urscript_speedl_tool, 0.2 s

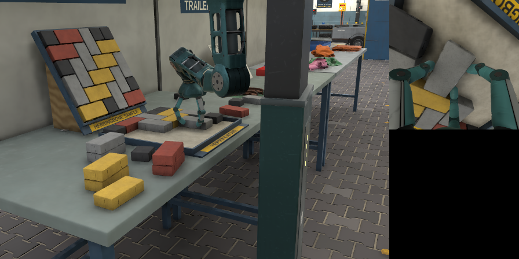R -14 376 1340, 0 100 1, -48 1 -88, 65, tips 0 -51 152, 31 18 151, -31 18 150. Base. Camera 414, -1 29 96, 100 2 0

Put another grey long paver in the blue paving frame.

speedl(in_tool([-0.002, -0.002, 0.010, 0.00, 0.00, 0.00]), a=5)
rq_move(165)
set_thumb([0.000, -0.123, 0.032])
set_index([0.050, 0.075, 0.028])
set_middle([-0.043, 0.075, 0.023])
set_base([0.000, 0.000, 0.00])
